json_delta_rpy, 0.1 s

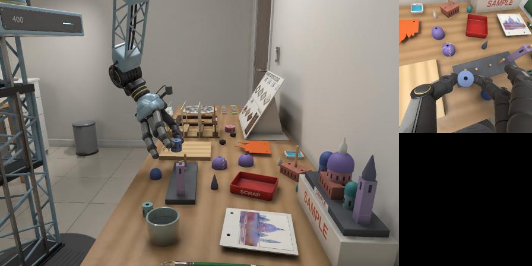R 578 92 103, 64 -10 -76, -9 -99 5, 29, tips 0 -27 176, 30 94 176, 0 25 178, -30 95 176. Base. Camera 912 -757 410, -27 92 -30, 96 28 -1

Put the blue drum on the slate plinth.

{"arm": {"position": {"x": 8.1, "y": -0.9, "z": -0.1}, "rotation": {"roll": 0.2, "pitch": 0.1, "yaw": 0.0}, "grip": 0.09}}
